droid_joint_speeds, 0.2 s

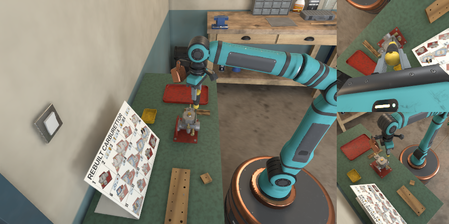R joints -12 -8 90 0 97 21, 555 103 287, 0 0 -100, 15 99 0, 31. Camera 338 846 871, 33 -67 -66, -91 -41 -4

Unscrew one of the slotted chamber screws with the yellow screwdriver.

[-0.01, 0.00, 0.00, 0.00, -0.01, -2.00, 0.80]
